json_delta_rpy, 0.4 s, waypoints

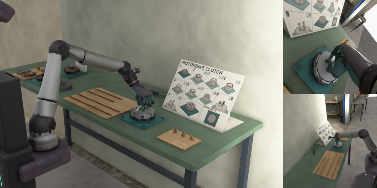R 591 -130 59, 0 0 -100, 34 -94 0, 3, tips 15 35 105, 18 61 108, 6 44 63, -10 43 56, -22 42 51. Base. Camera -635 -1314 787, 66 66 -36, 70 -71 0

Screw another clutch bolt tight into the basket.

{"arm": {"position": {"x": 1.1, "y": -1.3, "z": 1.7}, "rotation": {"roll": 0.3, "pitch": 0.0, "yaw": 44.2}, "thumb": {"thumb_x": 0.1, "thumb_y": -0.4, "thumb_z": 0.1}, "index": {"index_x": 0.2, "index_y": -0.4, "index_z": -0.3}, "middle": {"middle_x": 0.0, "middle_y": 0.1, "middle_z": 0.0}, "ring": {"ring_x": -0.1, "ring_y": -0.6, "ring_z": 0.2}, "little": {"little_x": 0.7, "little_y": -0.8, "little_z": 0.6}}}
